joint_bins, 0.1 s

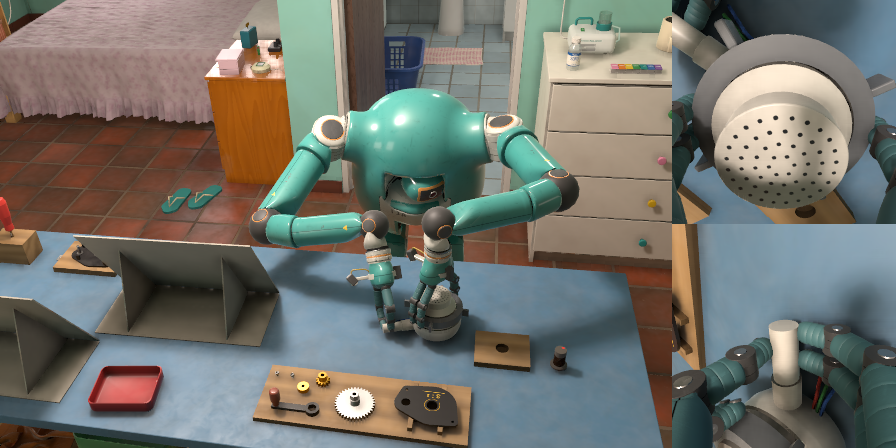R joints 87 45 -52 114 42 -86 -120, 577 -35 29, 57 19 -80, -76 -24 -61, 15, tips 0 -16 144, 12 16 145, -12 17 146. L joints 117 49 -76 89 -84 90 -153, 547 71 66, 0 0 -100, -78 63 0, 114, tips 0 67 146, 12 -65 147, -12 -65 147. Torso joints 363. Base. Camera 1775 84 1155, -81 -15 -57, -14 99 -6

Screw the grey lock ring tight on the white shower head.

128 128 128 128 128 128 128 1 128 128 128 128 128 128 128 128 128 128 128 127 128 128 127 125 200 128 128 128 128 128 128 128 128 128 128 128 128 128
